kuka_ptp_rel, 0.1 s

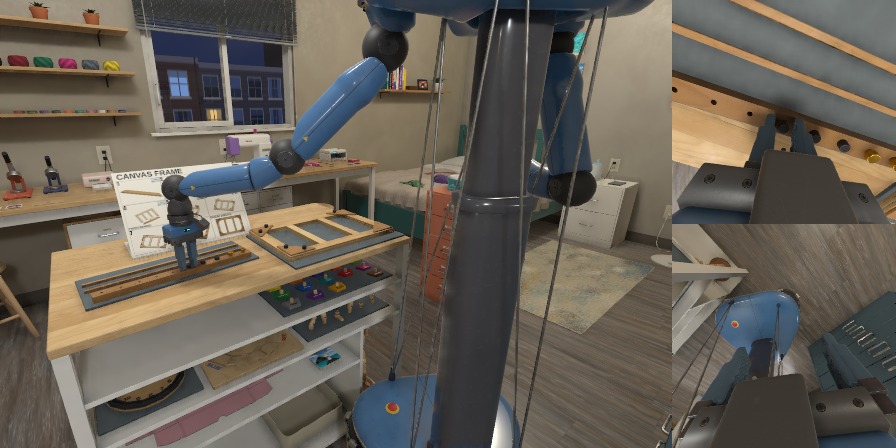R joints -4 -32 138 0 -107 4, 235 -205 115, 0 0 -100, 0 -100 0, 94. L joints 84 38 44 0 -82 -40, 135 773 41, 0 0 -100, 70 -71 0, 23. Torso joints 747. Base. Camera -859 448 472, 94 -11 -31, -12 -99 -1

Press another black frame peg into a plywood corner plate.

L: PTP_REL {A1 -0.08, A2 -0.06, A3 0.00, A4 -0.01, A5 0.03, A6 0.08}
L: GRIP(0.4)
